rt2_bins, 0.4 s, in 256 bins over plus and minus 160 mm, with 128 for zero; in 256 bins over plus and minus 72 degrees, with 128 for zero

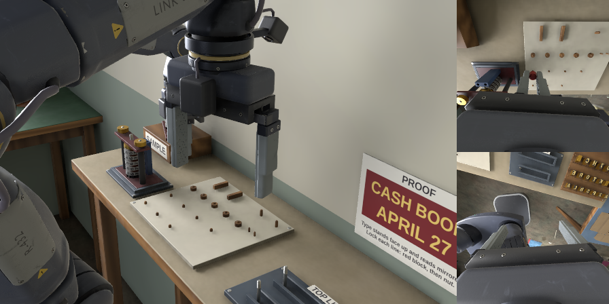R 232 -306 300, 0 0 -100, 0 -100 0, 110. L 576 71 105, 1 0 -100, -40 -92 0, 15. Camera -198 -657 567, 72 56 -41, 62 -79 0

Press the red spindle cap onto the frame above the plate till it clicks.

0 128 128 128 128 128 128 0 118 195 150 128 128 133 254
